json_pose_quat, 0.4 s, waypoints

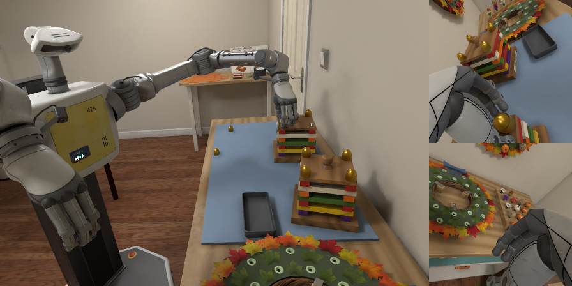R 543 -340 261, 0 0 -100, 98 -17 0, 30, tips 15 28 134, 25 73 135, 7 74 135, -11 74 132. L 666 443 171, -1 1 -100, -61 79 2, 36, tips 14 -25 134, 25 -76 135, 7 -77 135, -12 -77 132. Base. Camera 928 -536 558, -46 79 -42, 88 47 -8
{"right": {"position": [0.543, -0.340, 0.261], "rotation": [0.002, 0.766, 0.642, 0.000], "gripper": 0.030, "thumb": [0.015, 0.028, 0.134], "index": [0.025, 0.073, 0.135], "middle": [0.007, 0.074, 0.135], "ring": [-0.011, 0.074, 0.132]}, "left": {"position": [0.666, 0.443, 0.171], "rotation": [0.005, 0.324, -0.946, -0.008], "gripper": 0.036, "thumb": [0.014, -0.025, 0.134], "index": [0.025, -0.076, 0.135], "middle": [0.007, -0.077, 0.135], "ring": [-0.012, -0.077, 0.132]}, "base": [0.000, 0.000, 0.000]}

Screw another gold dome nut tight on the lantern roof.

{"right": {"position": [0.544, -0.341, 0.260]}, "left": {"position": [0.667, 0.441, 0.172], "rotation": [0.003, 0.659, -0.752, 0.000], "thumb": [0.015, -0.025, 0.134], "middle": [0.007, -0.076, 0.135]}}
